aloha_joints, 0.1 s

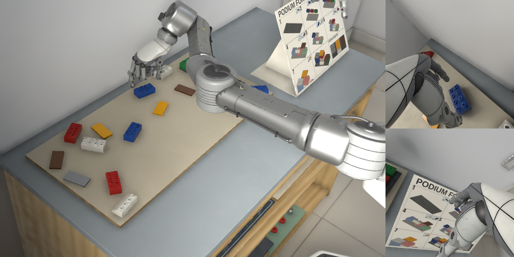R joints 83 60 -40 101 -109 100 -128, 610 -177 299, 0 0 -100, 100 0 0, 104, tips 9 -10 133, 25 112 135, 7 113 135, -11 113 131. L joints 77 38 -69 54 54 -107 120, 797 371 66, 0 -1 -100, 6 -100 1, 50, tips 11 -5 134, 16 -97 135, 7 -47 80, -11 -43 71. Torso joints 573. Base. Camera -295 985 979, 60 -45 -66, -54 -84 9
[1.345, 0.658, -1.204, 0.943, 0.946, -1.865, 2.099, 0.49, 0.011, -0.005, 0.134, 0.016, -0.097, 0.135, 0.007, -0.047, 0.080, -0.011, -0.043, 0.071, 1.455, 1.052, -0.701, 1.761, -1.896, 1.745, -2.236, 1.00, 0.009, -0.010, 0.133, 0.025, 0.112, 0.135, 0.007, 0.113, 0.135, -0.011, 0.113, 0.131, 0.573, 0.000, 0.000, 0.000]

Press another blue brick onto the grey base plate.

[1.345, 0.640, -1.211, 0.903, 0.940, -1.866, 2.114, 0.49, 0.011, -0.005, 0.133, 0.016, -0.096, 0.135, 0.007, -0.047, 0.080, -0.011, -0.043, 0.071, 1.455, 1.053, -0.701, 1.762, -1.895, 1.745, -2.235, 1.00, 0.009, -0.010, 0.133, 0.025, 0.112, 0.135, 0.007, 0.113, 0.135, -0.011, 0.113, 0.131, 0.574, 0.000, 0.000, 0.000]
